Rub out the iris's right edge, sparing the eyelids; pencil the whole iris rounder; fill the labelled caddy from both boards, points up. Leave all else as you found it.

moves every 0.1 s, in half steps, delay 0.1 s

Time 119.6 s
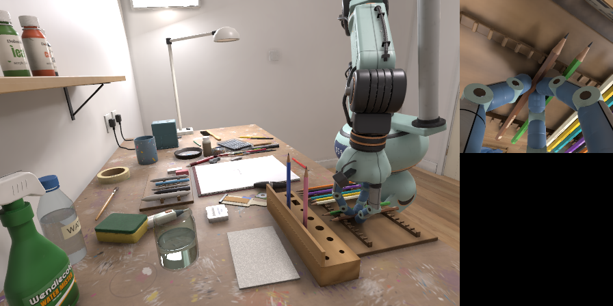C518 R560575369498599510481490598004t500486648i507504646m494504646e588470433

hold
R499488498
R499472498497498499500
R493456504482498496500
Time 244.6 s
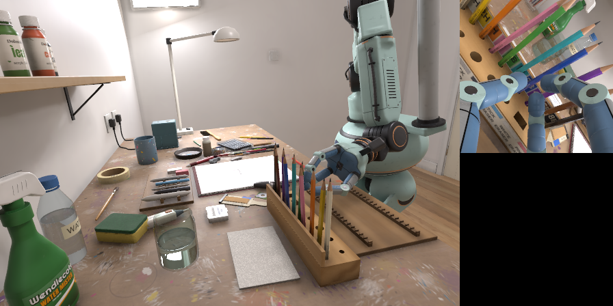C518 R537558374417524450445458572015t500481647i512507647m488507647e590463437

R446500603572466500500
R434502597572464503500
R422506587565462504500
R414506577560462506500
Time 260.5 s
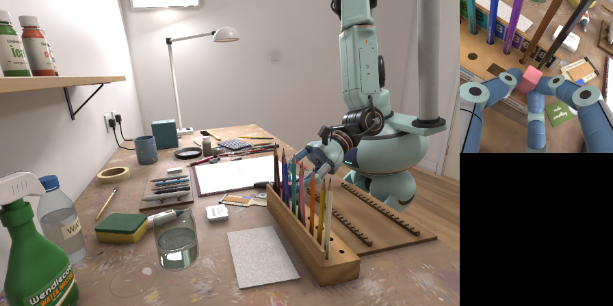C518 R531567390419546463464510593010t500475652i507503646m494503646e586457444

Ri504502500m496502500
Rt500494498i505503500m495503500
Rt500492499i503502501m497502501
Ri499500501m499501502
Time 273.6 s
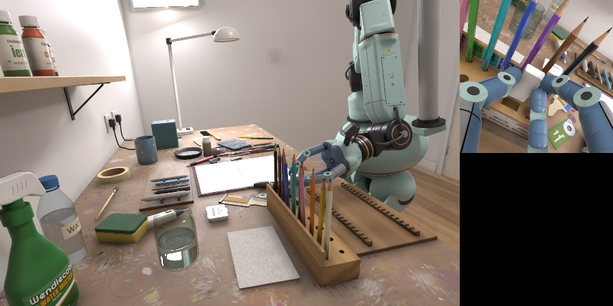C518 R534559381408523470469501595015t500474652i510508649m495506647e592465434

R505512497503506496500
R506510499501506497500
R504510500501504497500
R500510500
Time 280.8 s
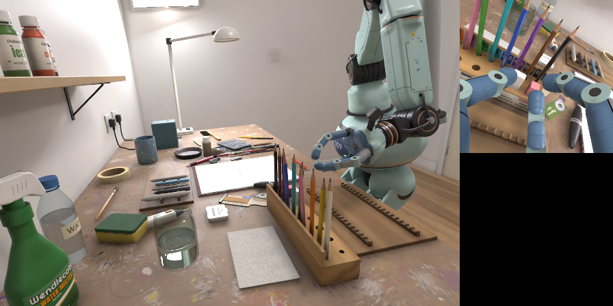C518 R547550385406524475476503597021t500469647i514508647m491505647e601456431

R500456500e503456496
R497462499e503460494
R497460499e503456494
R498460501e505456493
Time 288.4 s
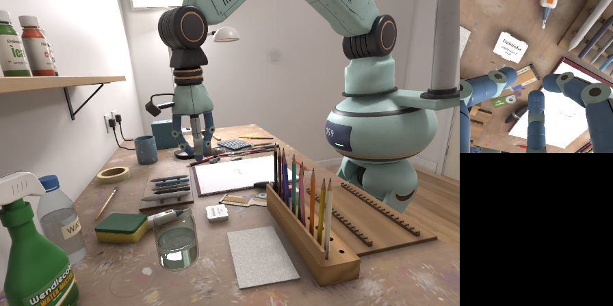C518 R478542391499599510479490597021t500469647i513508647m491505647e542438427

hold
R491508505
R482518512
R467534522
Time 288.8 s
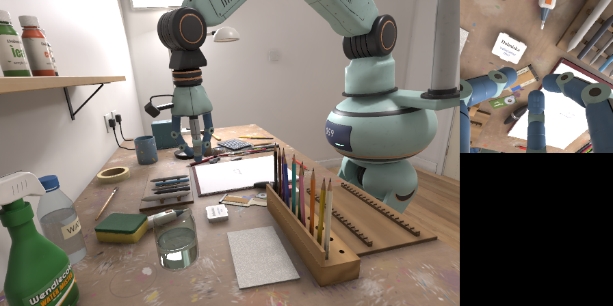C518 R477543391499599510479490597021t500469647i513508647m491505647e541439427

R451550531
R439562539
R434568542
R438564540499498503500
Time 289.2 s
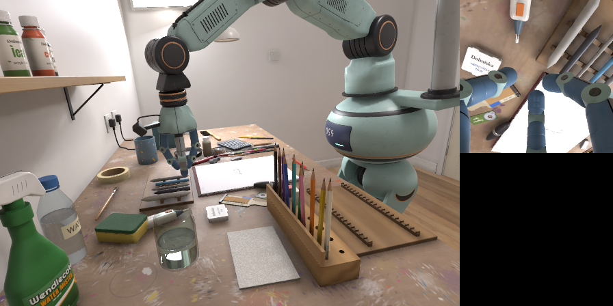C518 R466554398499599510479490597021t500469647i513508647m491505647e534450429

R446556535
R461540525
R476524515
R488510507
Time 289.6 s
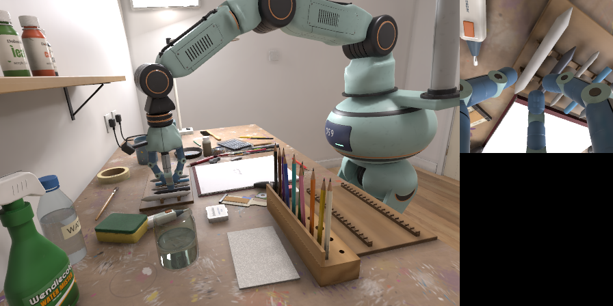C518 R455565405499600510478490597021t500469647i513508647m491505647e528465432

hold
hold
hold
Rt500504500i497498500m499501500
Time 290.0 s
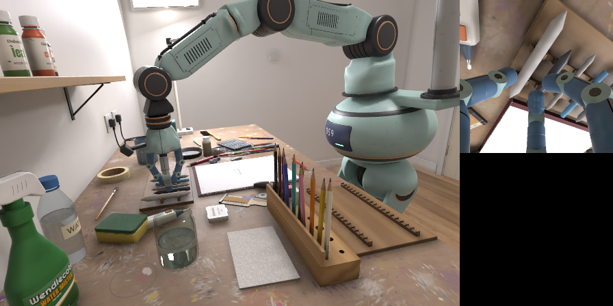C518 R454566405498599510478490597021t500469647i513508647m491505647e527467433

hold
Ri497498500
hold
hold
hold
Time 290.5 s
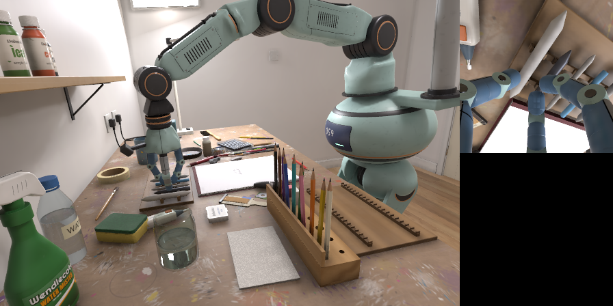C518 R454566405498599510478490597017t500473647i510506647m490506647e527467433

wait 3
R500512500
R500522500500502500500
R498530501
R498534501500502500500
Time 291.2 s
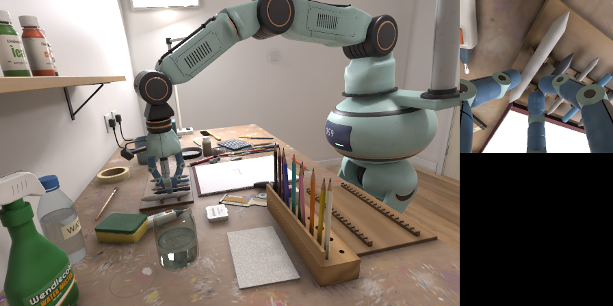C518 R454569405498599510479490597017t500473647i510506647m490506647e527469432

R500530500
R501520502
hold
hold
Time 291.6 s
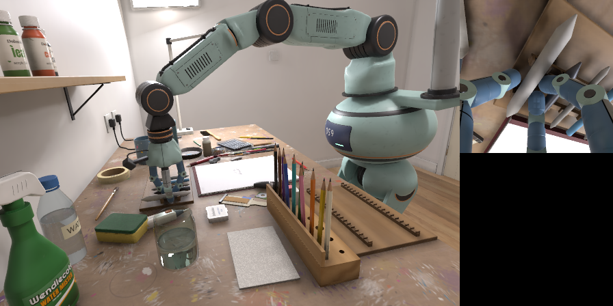C518 R454574406498599510479490597017t500473647i510506647m490506647e526474432

hold
Rt500505502i495497499m504497499
Rt500506501
Rt500507501m504498499
Rt500509499i497498499m503498499
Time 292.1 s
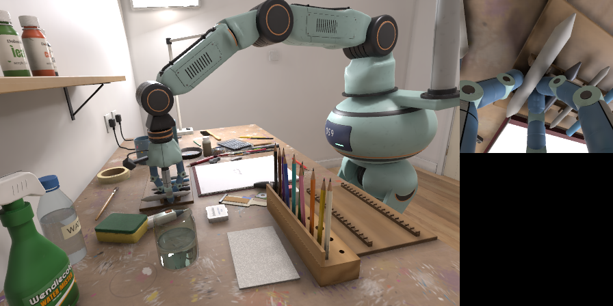C518 R454574406498599510479490597011t500477649i507504646m493504647e526474432

Ri496497497m505497497
R500502500t500510498i494496496m506496496
Ri494494496m506495496
Rt500510497i493493495m507494495
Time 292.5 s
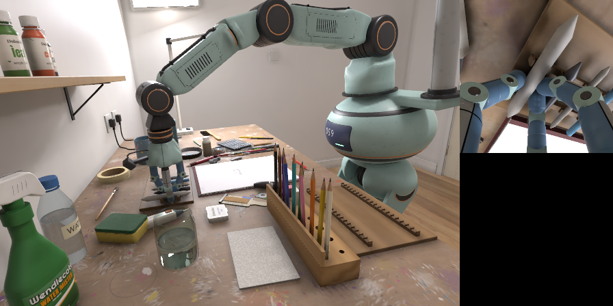C518 R454574406498600510479490597009t500479650i506505646m493505646e526474432

Rm507493495
hold
hold
R500488500
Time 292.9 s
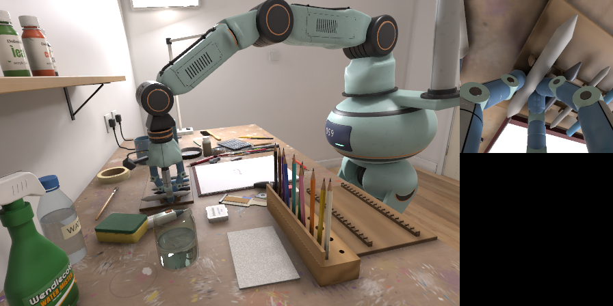C518 R454574406498600510479490597008t500479650i506504646m494504646e526474432

R504472498498502501500
R521456498492504502500
R545448499485504501500
R573450497477508503500
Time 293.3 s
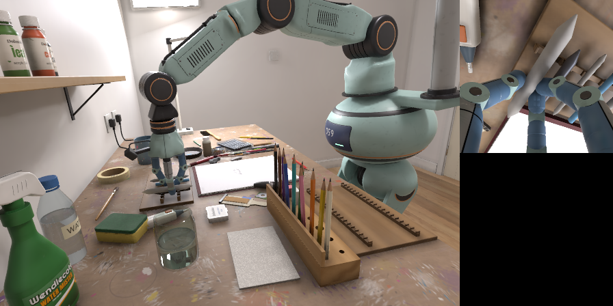C518 R457567405497600506481494598008t500479650i506504646m494504646e527466433

R596462497470514507500
R607466497470518512500
R612466497474520516500
R611466495480520522500
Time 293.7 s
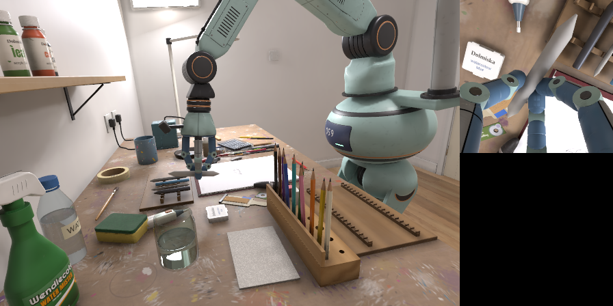C518 R478559404489598486491513599008t500479650i506504646m494504646e537437438

R613466494484518525500
R615468495490516528500
R615470495496512531500
R614470493503504535500
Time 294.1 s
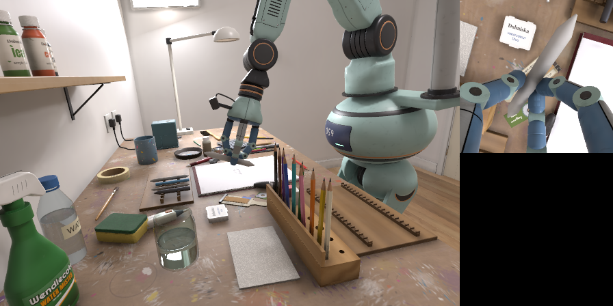C518 R502551402466591478500523597008t500479650i506504646m494504646e553418439

R612472493507496539500
R607478479511490546500
R601484460513488554500
R587498438510492558500
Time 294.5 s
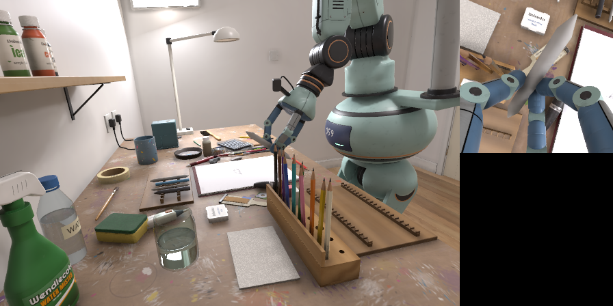C518 R526545399439577481490516598008t500479650i506504646m494504646e569411430

R571508417506494562500
R552520402502496563500
R537528394498498560500
R526534391497500558500
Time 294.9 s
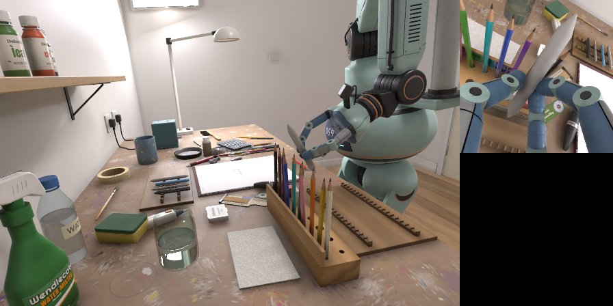C518 R539546380412543481481506598008t500479650i506504646m494504646e585429400

R520538392496500556500
R507540408495498546500
R493538427496498534500
R481532456497498520500
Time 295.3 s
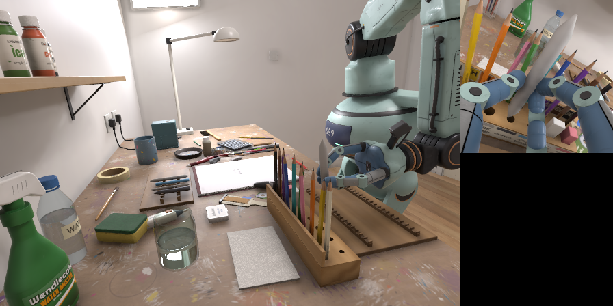C518 R541552359402507481481501598008t500479650i506504646m494504646e596459382

R478524480499498507500
R485514492
hold
hold
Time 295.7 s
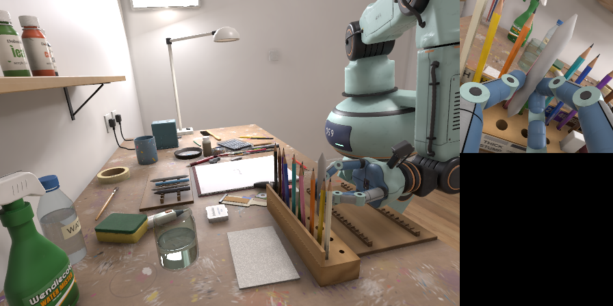C518 R538555355402501480480500598008t500479650i506504646m494504646e594469380

hold
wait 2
R500506500
R502510499
R504510498501500497500
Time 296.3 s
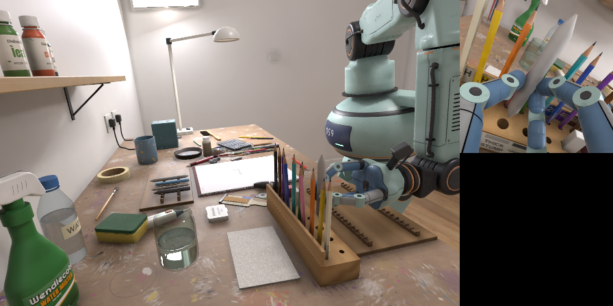C518 R538556355402501480480500598008t500479650i506504646m494504646e594470380

R504510498
R502510499
R497508499
R496508500
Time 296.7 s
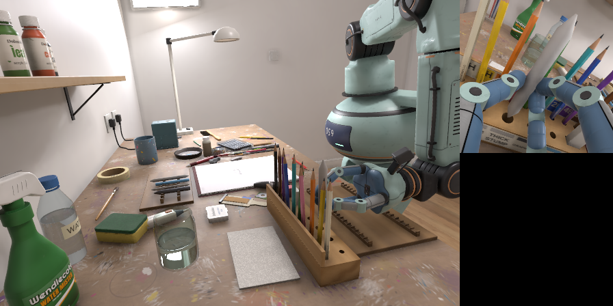C518 R538558355402502480480500598008t500479650i506504646m494504646e594471379

R496506500
R496506500
R498506501
R500506500
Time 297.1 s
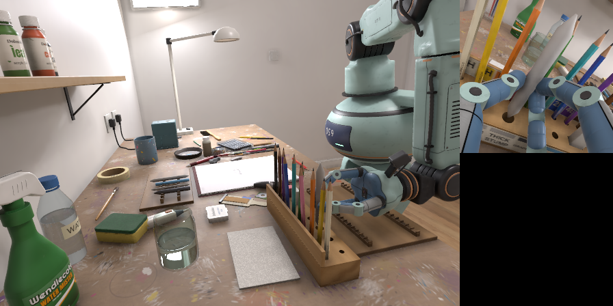C518 R537560355402502480480500598008t500479650i506504646m494504646e593473379

R502508499
R502510499
R500510500
R500510500
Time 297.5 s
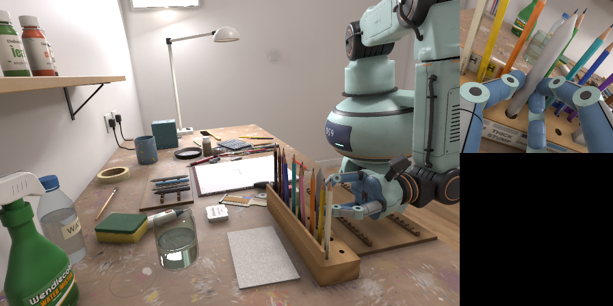C518 R537562355402502480480500598008t500479650i506504646m494504646e593475379

R500512500
R500510500
hold
hold
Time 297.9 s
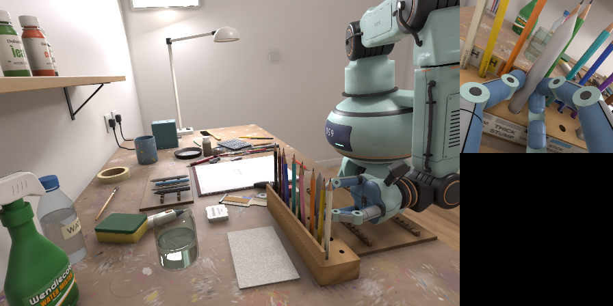C518 R537564355402502480480500598008t500479650i506504646m494504646e593477379

R500500500t500506498i496496497m499501500
Rt500495499i504502500m496502500
Rm496502500
Rt500495499i504501500m496502500
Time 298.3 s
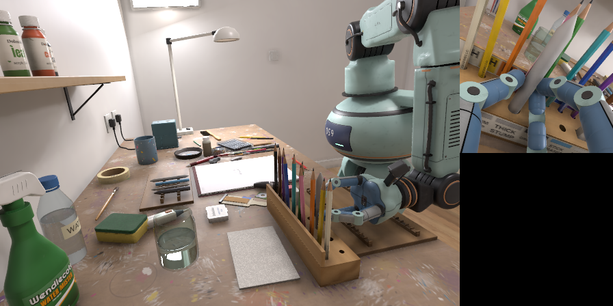C518 R537564355402502480480500598012t500476650i507505645m491506646e593477379

Rt500495498i503501500m498501500
Rt500496499i501500501
Rt500498499i500500501m501499501
hold
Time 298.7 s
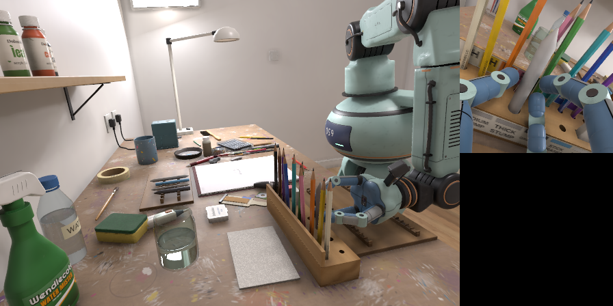C518 R537564355402502480480500598020t500471648i511506646m489507647e593477379

Rt500501500m501499500
Rt500502500
Rt500502499
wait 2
R513500502
R529498507
R548494518503500496500
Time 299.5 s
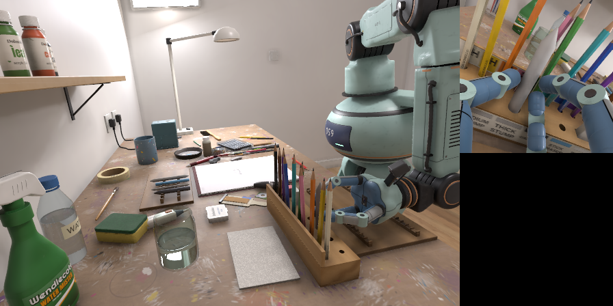C518 R538564355402502480480500598017t500473647i510506647m490506646e594477379

R553492531503500489500
R530494556506502472500
R500494581510502456500
R483494600514502445500
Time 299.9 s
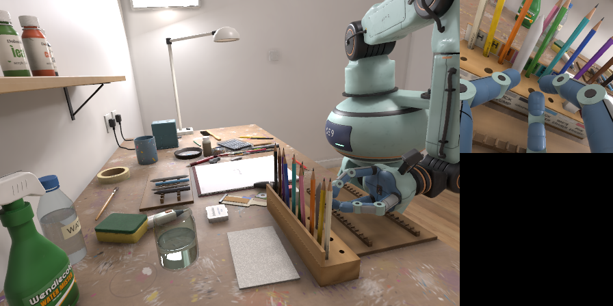C518 R548563362403513480480500598017t500473647i510506647m490506646e601469379

R475494611514504441500
R466494611511506435500
R454496606507508433500
R433498592501512434500
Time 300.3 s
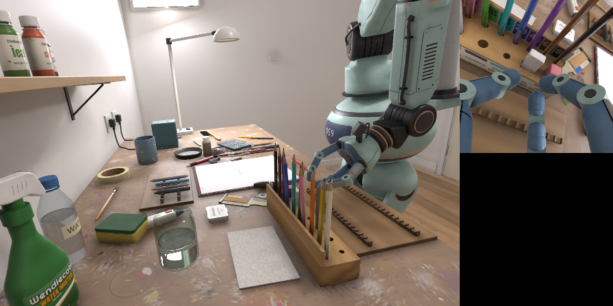C518 R543563385418554484481500598017t500473647i510506647m490506646e586443391

R414500577495516435500
R400500555487518441500
R390500536483520450500
R384500525486514457500
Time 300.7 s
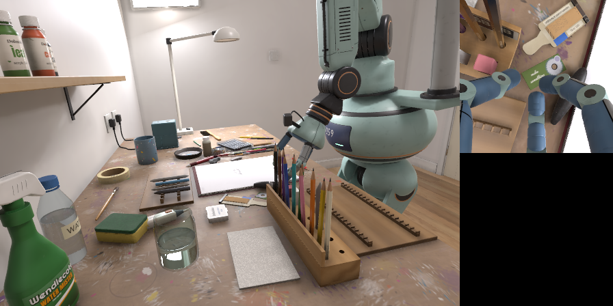C518 R527564402450585488493510599017t500473647i510506647m490506646e561424419

R385502518490504464500
R383502515493496470500
R381504516498490471500
R380502514505486475500
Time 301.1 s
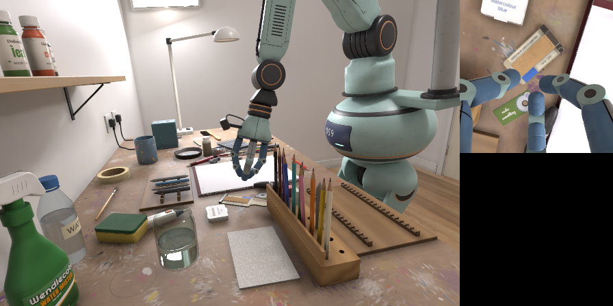C518 R502565406474595483502518598017t500473647i510506647m490506646e547426436

R380504512511482478500
R380504512518478483500
R384504512523478488500
R390504511525482491500
